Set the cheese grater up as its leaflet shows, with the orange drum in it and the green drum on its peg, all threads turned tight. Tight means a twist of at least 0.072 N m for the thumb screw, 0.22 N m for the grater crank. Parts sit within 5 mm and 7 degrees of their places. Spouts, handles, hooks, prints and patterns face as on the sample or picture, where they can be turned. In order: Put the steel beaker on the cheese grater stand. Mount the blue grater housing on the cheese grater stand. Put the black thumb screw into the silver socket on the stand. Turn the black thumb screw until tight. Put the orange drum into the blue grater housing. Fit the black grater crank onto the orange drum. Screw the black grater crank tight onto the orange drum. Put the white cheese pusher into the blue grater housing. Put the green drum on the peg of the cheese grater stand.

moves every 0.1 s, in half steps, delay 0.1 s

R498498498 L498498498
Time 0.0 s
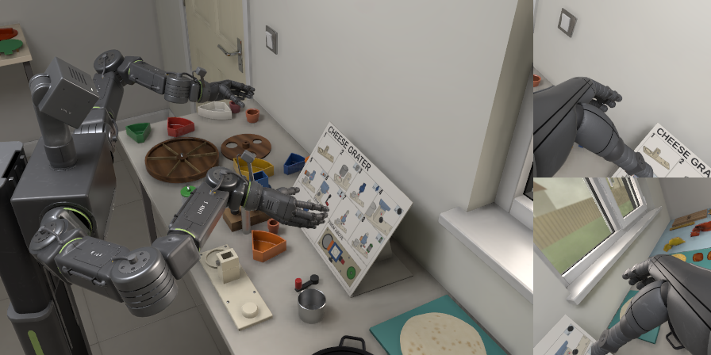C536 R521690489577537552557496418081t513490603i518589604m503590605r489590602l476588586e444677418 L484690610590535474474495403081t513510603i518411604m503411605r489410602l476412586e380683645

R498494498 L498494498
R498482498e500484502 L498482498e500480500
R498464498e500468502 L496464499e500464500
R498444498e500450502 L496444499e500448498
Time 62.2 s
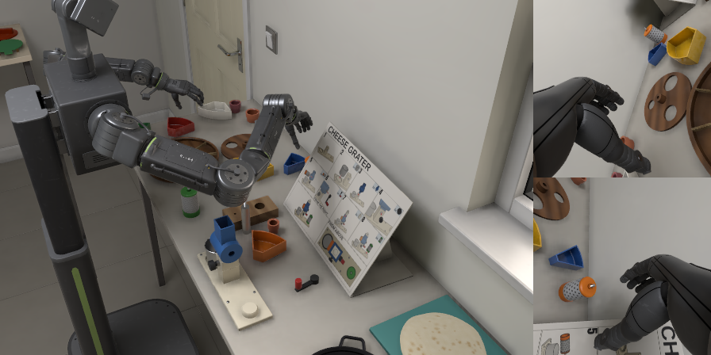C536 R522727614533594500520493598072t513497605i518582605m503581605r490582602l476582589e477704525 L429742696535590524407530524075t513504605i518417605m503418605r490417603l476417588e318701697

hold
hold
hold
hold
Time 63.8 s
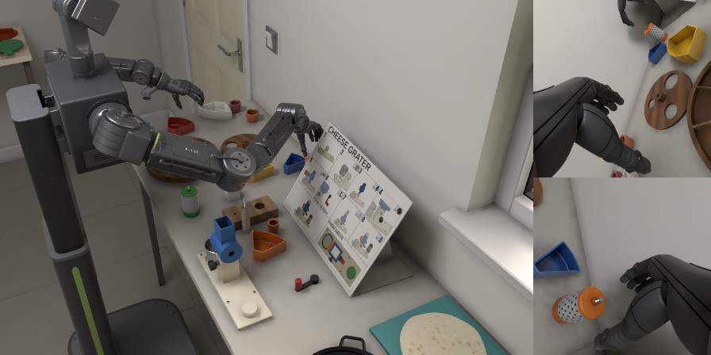C536 R532748633522598497540494591072t513497605i518582605m503581605r490582602l476582589e476710547 L429742697535591524407530524075t513504605i518417605m503418605r490417603l476417588e318700697

R512528522
R506514509
hold
hold
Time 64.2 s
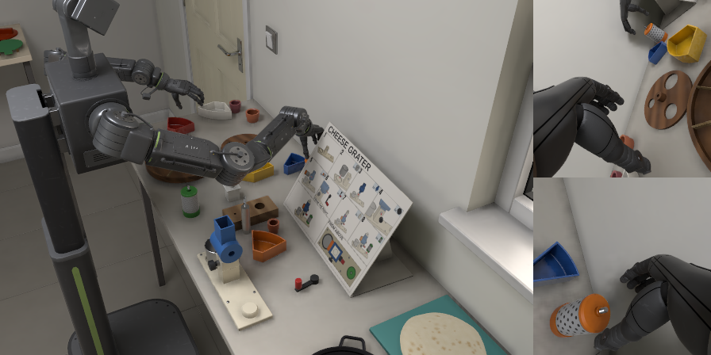C536 R534753637520598498544493589072t513497605i518582605m503581605r490582602l476582589e474711555 L429742697535591524407530524075t513504605i518417605m503418605r490417603l476417588e318700697

hold
hold
R498506498500494500500
R499516496500486500500
R499528496500482500500
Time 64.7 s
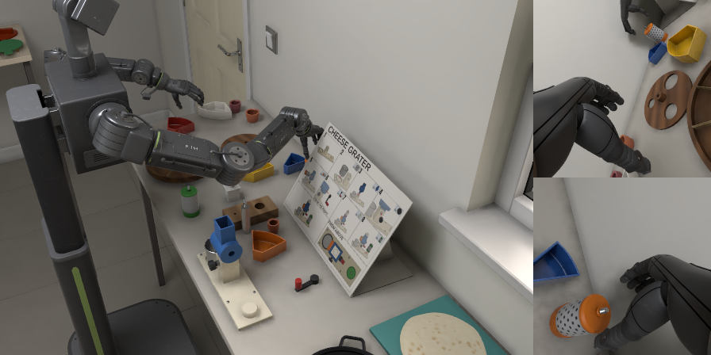C536 R534753637520598498543493590072t513497605i518582605m503581605r490582602l476582589e474711555 L429742697535591524407530524075t513504605i518417605m503418605r490417603l476417588e318700697

R501536494500480498500
R499544494
R499548494
R497548496500496500500
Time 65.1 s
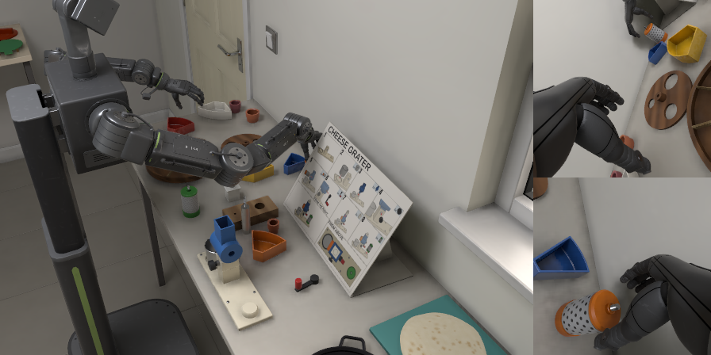C536 R535759637521598500535493594072t513497605i518582605m503581605r490582602l476582589e473712556 L429742697535591524407530524075t513504605i518417605m503418605r490417603l476417588e318700697

R498544498t500503500i500498500m500497500r500498500
R498532498t500505500i500495500m500495500r500495500l500498501
Rm500495500
Rt500504500i500496500m500495500r500495500l500497501
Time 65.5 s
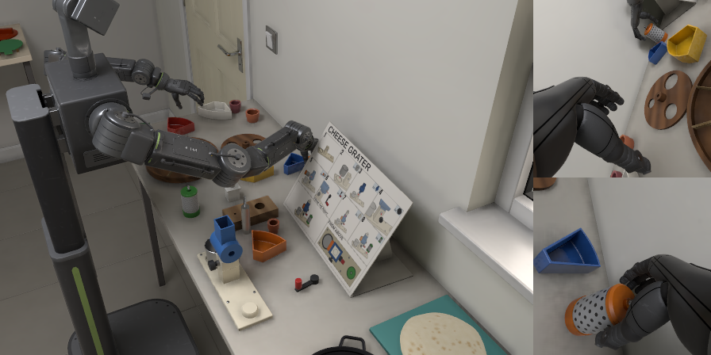C536 R534766637521598500533493594065t513500605i518578605m503578605r490579602l476582589e472714558 L429742697535591524407530524075t513504605i518417605m503418605r490417603l476417588e318700697

Rt500504500i500495500m500495500r500495500l501496502
Rt500504500m500495500r500495500
Rt500504500i500496500m500495500r500495500l500494502
Rt500504500i500495500m500495500r500495500l500492501
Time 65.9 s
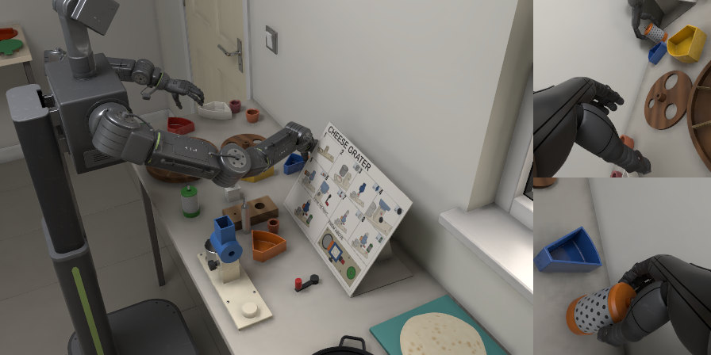C536 R534767637521598500533493594055t513505605i518573605m503572605r490573602l477577591e472715558 L429742697535591524407530524075t513504605i518417605m503418605r490417603l476417588e318700697

Rt500504500i500495500m500495500r500495500
Rt500504500i500495500m500495500r500495500l500496500
Rt500499500i500495500m499500500r500495500l500496500
Rt500501500i500499500m500499500r500495500l500495500
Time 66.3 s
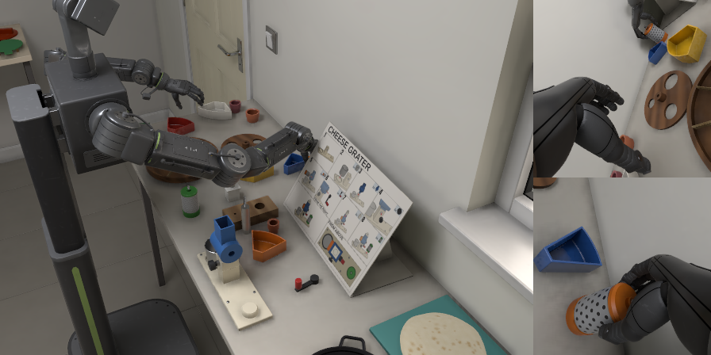C536 R535767637521598500533493594049t513507605i518568605m503568606r490567602l477570592e472715558 L429742697535591524407530524075t513504605i518417605m503418605r490417603l476417588e318700697

Rt500510499i500496499m500498499
Rt501520498i500493499m500495499
Rt501525496i500489498m500494498
Rt501522497m500493499
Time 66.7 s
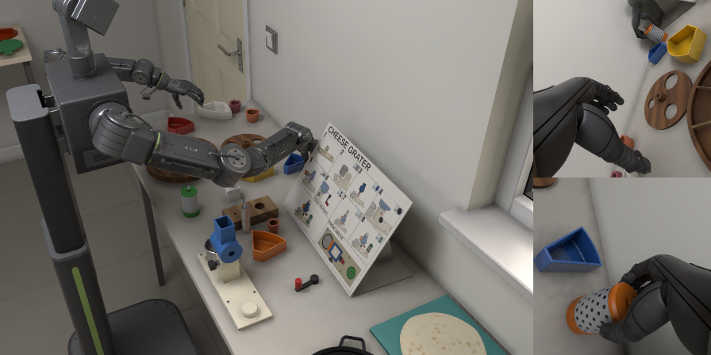C536 R535767637521598500533493594046t513509604i518568605m503568605r490563602l477565592e472715558 L429742697535591524407530524075t513504605i518417605m503418605r490417603l476417588e318700697

Rt501523496i499486498m501490498r500497500l500498500
R497494496
R497478494502502502500l500498500 L501496494494498501500
R496456489505502503500r500497499 L504494489486494502500
R489430475514504508500 L507490482476490502500
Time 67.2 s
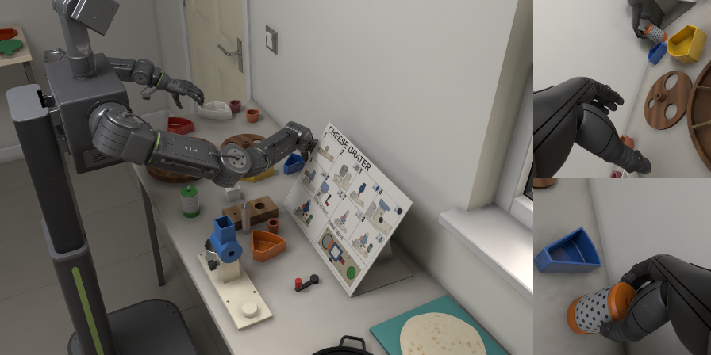C536 R534766637520598500534493594045t513510605i518567605m503568605r490562602l477563592e472715558 L429742697535591523407530523075t513504605i518417605m503418605r490417603l476417588e318700697

R483408460521504513500e516490420 L510488478466486504500
R476386445530504519500 L511486474460484503500
R470372434535504522500 L515484471456482504500
R467364431537506526500 L515486471452482505500
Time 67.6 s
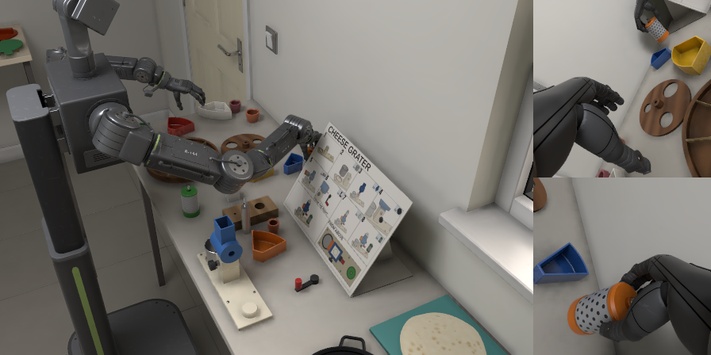C536 R532753633515598508536486592045t513509605i518567605m503568605r489561602l477563592e474713547 L430741694532594511406531512075t513504605i518417605m503418605r490417603l476417588e320700698

R467362429537506526500 L515486471452482505500
R467360429539506525500 L515486471452482505500
R467360429539506525500 L515486471452482505500
R465362429539506525500 L515486471452482505500
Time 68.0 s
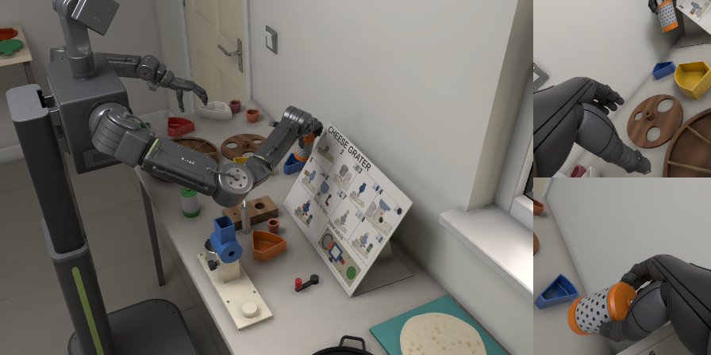C536 R527732623503596528542474587045t513509605i518567605m503568605r489561602l477563592e474712531 L433739689530595490405530495075t513504605i518417605m503418605r490417603l476417588e323700700

R465362429540506527500 L515488471452482507500
R456372423541506527500e481482416 L513488471452482507500
R444386417542506529500 L513488471452480507500
R421418413544506529500 L513488471452480507500
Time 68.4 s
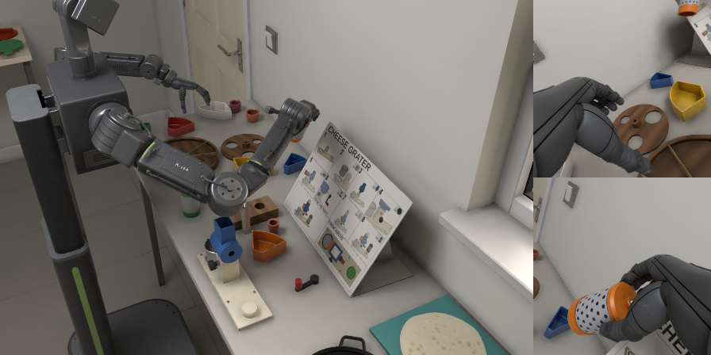C536 R522711613492588547549462578045t513509605i518567605m503567605r489561602l477563592e472709518 L436737684529590468405523479075t513504605i518417605m503418605r490417603l476417588e326700702

R397452415544506529500 L513488469452482507500
R374480446544504529500 L515488469453482509500
R363500482541504527500 L515488469453482509500
R362520521541504527500 L515488471453484511500
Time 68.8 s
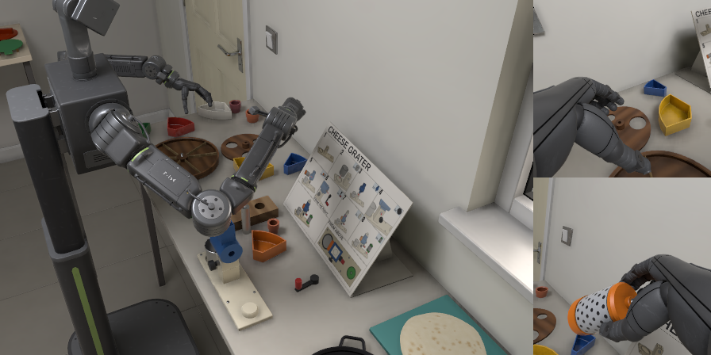C536 R508701601483573566558453566045t513509605i518567605m503567605r489561602l477563592e463710500 L438735679530581449407512464075t513504605i518417605m503418605r490417603l476417588e329704702

R367540549541506527500 L515488471451484511500
R374558566542504529500 L517488470453484512500
R379568573541504527500 L517490469454484514500
R387568571539504525500 L516488467454484516500
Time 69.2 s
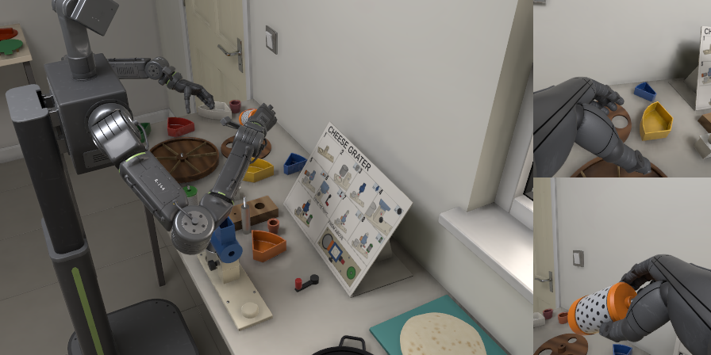C536 R487705607477554581568449553045t513509605i518567605m503567605r489561602l477563592e453716493 L441733674531567432411496455075t513504605i518417605m503418605r490417603l476417588e332709701

R398566565536504522500 L516488467454484516500
R416554554530504519500 L516488465454486516500
R434542542523504514500 L516490465453486519500
R504498497502500500500 L501500504509504496500
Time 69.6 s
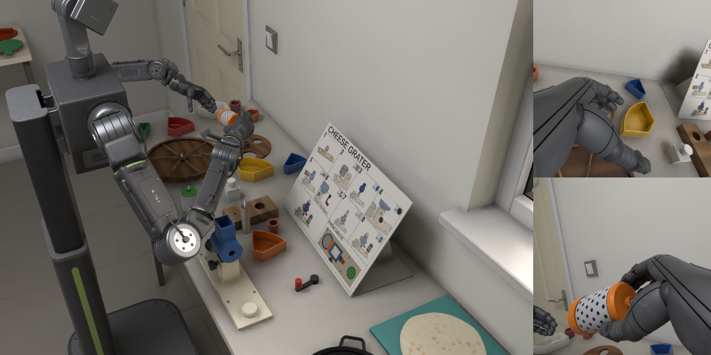C536 R473713616473537589574448544045t513509605i518567605m503567605r489561602l477563592e443732500 L443731668532551420416476451075t513504605i518417605m503418605r490417603l476417588e336714700

L492502514525508491500
L485502519528508489500
R495498497500500500500 L491500506
hold
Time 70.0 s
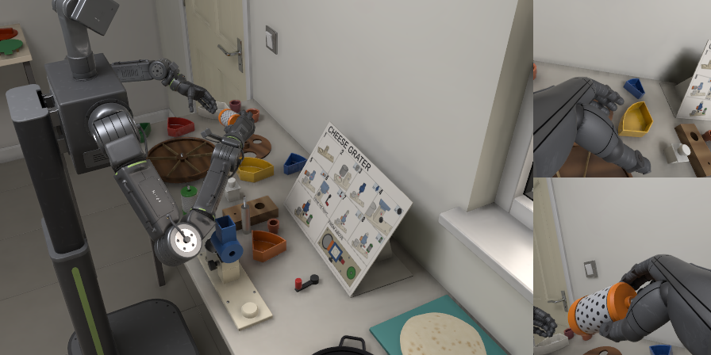C536 R473713616473536589574448543045t513509605i518567605m503567605r489561602l477563592e443732500 L444731669532553421416478451075t513504605i518417605m503418605r490417603l476417588e335713700

R496500501 L500498498500500500500
R484500513502500502500 L501496494492498503500
R468500528505500503500 L501492492483496509500
R453500545507502505500 L502488489474494513500
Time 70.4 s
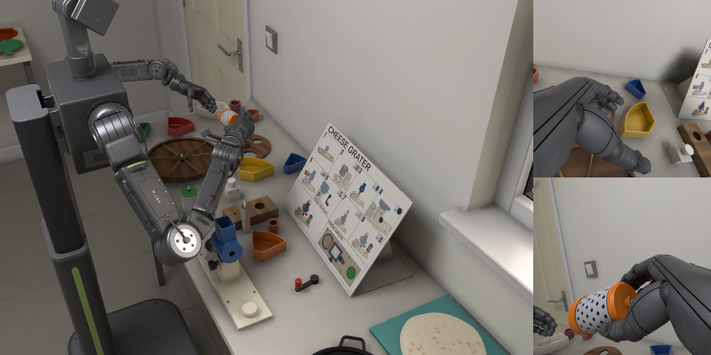C536 R473713617473536589574448543045t513509605i518567605m503567605r489561602l477563592e442733501 L443731669532553422415479451075t513504605i518417605m503418605r490417603l476417588e335713700

R443500555509502506500 L502486487466492516500
R439500558512502508500 L503482483461490519500
R443500555t500524495r501499500 L503482481457490522500
R451500545509500506500 L503480481455488522500
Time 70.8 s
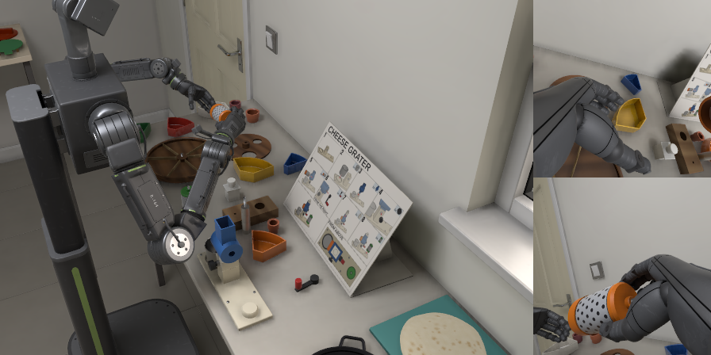C536 R465714625473531591576449540045t513509605i518567605m503567605r489561602l477563592e434744512 L444729667531543415420464452075t513504605i518417605m503418605r490417603l476417588e337714700

R463500533 L504482479455488522500
R477500518 L504480479455488522500
L504480479455490522500
L504480479455490522500
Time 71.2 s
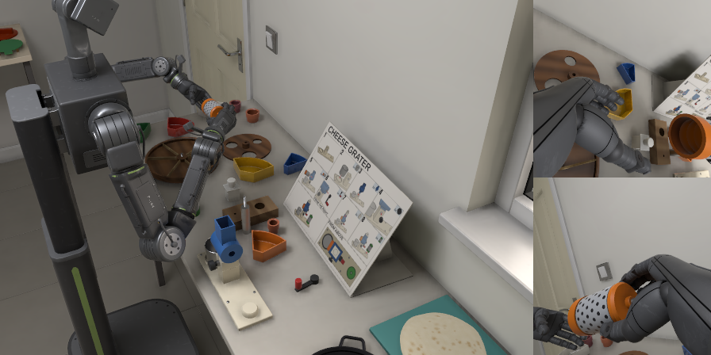C536 R459714631472527592577449538045t512509604i518567605m503567605r490562602l477563592e428749521 L445725664533525409428444459075t513504605i518417605m503418605r490417603l476417588e339716700

L502482479455490522500
L502482477455488522500
L502482477455490522500
L502482479457490520500
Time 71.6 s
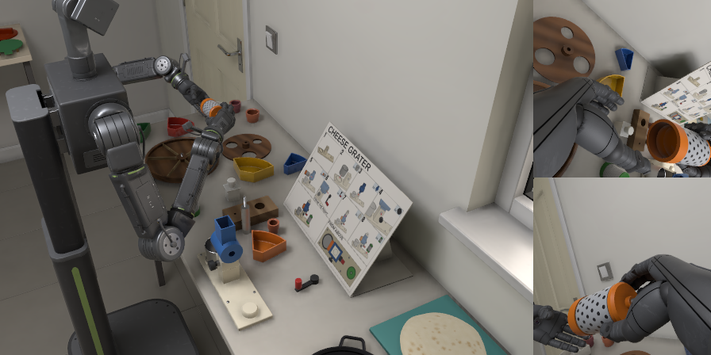C536 R458714631472527592577449538045t512509604i518567605m503567605r490562602l477563592e427750521 L446722661536506407438427471075t513504605i518417605m503418605r490417603l476417588e341718700

L504482477463492519500
L508484474472492513500
L507488472481496509500
L506492479
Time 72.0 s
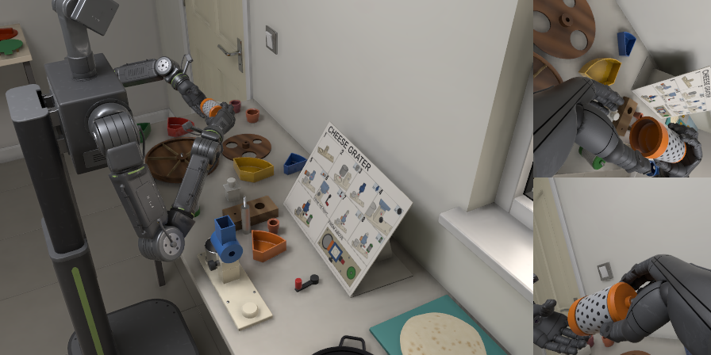C536 R458714631472527592577449538045t512509604i518567605m503567605r490562602l477563592e427749521 L447719658541491409447416485075t513504605i518417605m503418605r490417603l476417588e342720699

L502496487494498503500
hold
hold
hold
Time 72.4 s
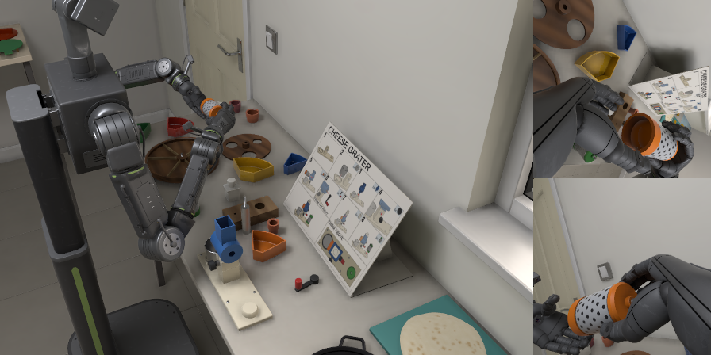C536 R458714631472527592577449538045t512509604i518567605m503567605r490562602l477563592e427749521 L448718656543487411450414488075t513504605i518417605m503418605r490417603l476417588e343721698

hold
L507500484496502499500
L513502473493504497500
Rt502524496 L518500466493504497500
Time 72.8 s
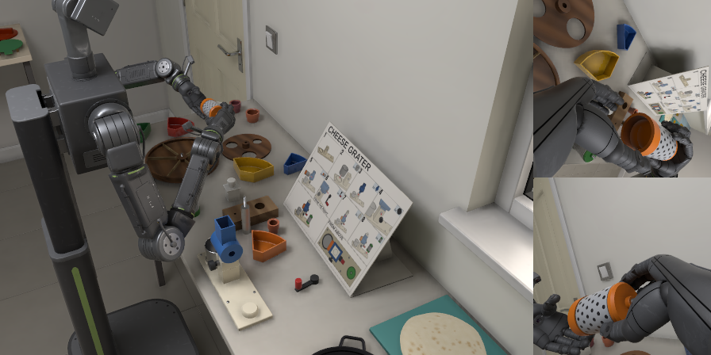C536 R458714631472527592577449538045t512509604i518567605m503567605r490562602l477563592e427749521 L448718655543486411449414489075t513504605i518417605m503418605r490417603l476417588e343721698

L518498464
L514496467498502498500
L511494470t500498500i500502500m500502500r500502500
L506494479t500496500i500505500m500504500r500504500l500502501
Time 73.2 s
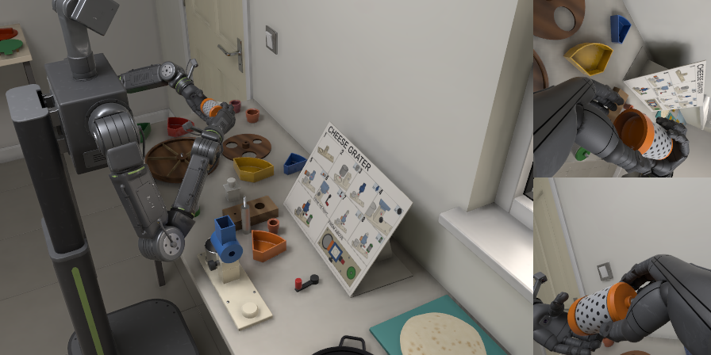C536 R459714631472527592577449538045t513509604i518567605m503567605r490561602l477563592e427749521 L451718650541483410448415492074t513504605i518418605m503418605r490417603l476417588e348724697

L504496487m500504500
Lt500496500i500504500m500505500r500504500l500502501
Lt500496500i500504500m500505500r500504500l500503501
Li500504500m500505500r500504500l500504502
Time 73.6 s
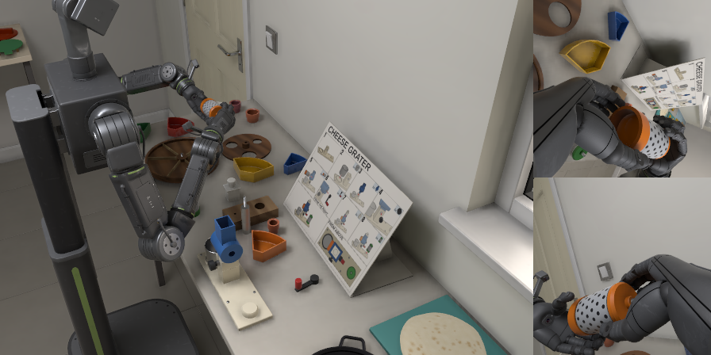C536 R458714631472527592577449538045t513509604i518567605m503567605r490561602l477563592e427749521 L452717648541483410448415492064t513500605i518423605m504423605r490421603l476419589e349725696

Lt500496500i500504500m500505500r500504500
Li500504500m500505500r500504500l501505502
Lt500496500i500504500m500505500r500504500l501508501
Lt500497500i500505500m500505500r500504500
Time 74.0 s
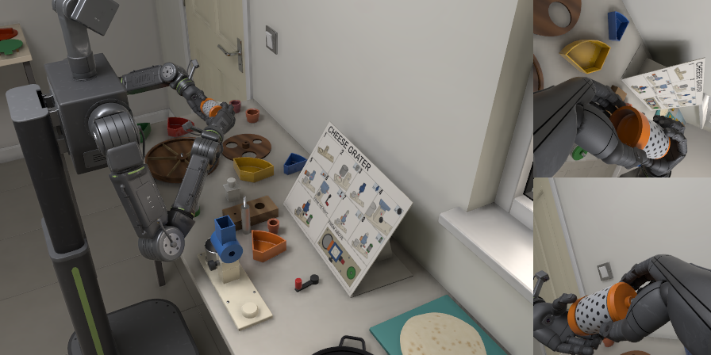C536 R458714631472527592577449538045t513509604i518567605m503567605r490561602l477563592e427749521 L452717648541483410448415492055t513496605i518428605m504429606r490426602l477424591e349725696

Lt500497500i500505500m500505500r500505500
Lt500501500i500505500m500500499l499503500
Lt500496500i500502500m500501500r500506500l500505500
Lt500483499i500507499m500504499r500505500l500504500
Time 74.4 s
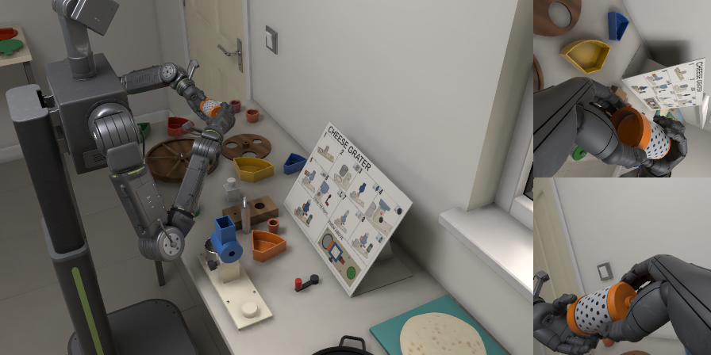C536 R458714631472527592577449538045t513509604i518567605m503567605r490561602l477563592e427749521 L452718648541483410448415492052t513496605i518432606m504431605r490431602l477431592e349725696

Lt501471496i499512498m500508499
Lt502469494i499515497m500509498
Lt502470494i499517497m500512498r500502500l500501500
Rt500518497i499490499m500494499r500499500 Lt502470494i500518497r500505499l500502500
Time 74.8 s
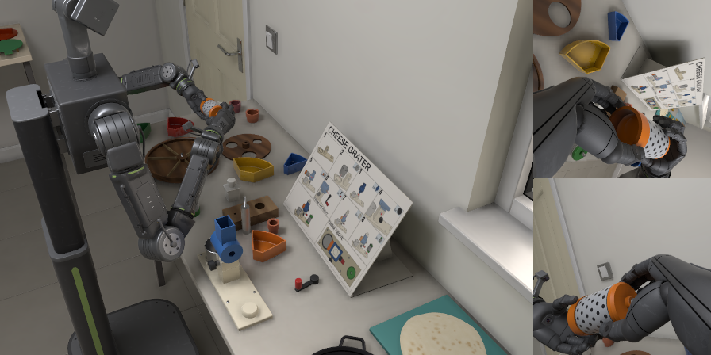C536 R458714631472527592577449539045t513509604i518567605m503567605r490561602l477563592e427749521 L452717648541483410448415492048t513492605i518432605m503430605r490435603l477435592e349725696

Rt500506500i500497500m500498500
Rt500499500i500501500m500501500r500501500l500501500 Lt502470493
Rt500499500i500501500m500501500r500502500l500502500
Rt500499500i500502500m500502500r500503500l500503500
Rt500498500i500502500m500503500r500503500l500503500
R501498494t500495500i500505500m500506500r500507500l500507500
